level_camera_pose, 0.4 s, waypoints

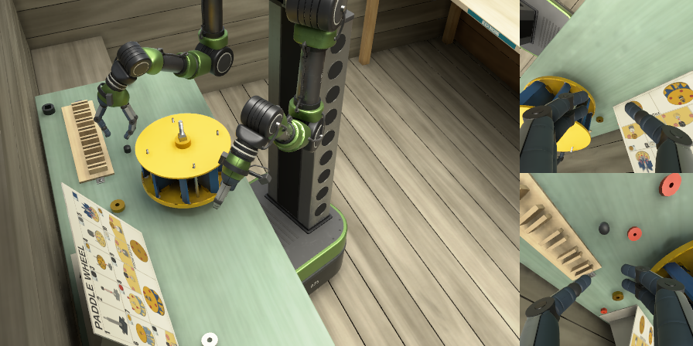R -427 1114 1270, -2 96 -29, 100 0 -5, 42, tips 0 -30 146, 12 29 147, -12 29 147. L -96 1027 941, -32 94 12, -34 0 -94, 51, tips 0 35 145, 12 -34 146, -12 -33 147. Base. Camera 1230, 0 71 70, 100 1 0
R393779567498596471600500495042t500500500i500500500m500500500 L476757485468594512466500406051t500500500i500500500m500500500 B500500500

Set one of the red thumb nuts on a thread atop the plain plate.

R386785524504599488594500534041 L476757485468594512465500406052m500499500
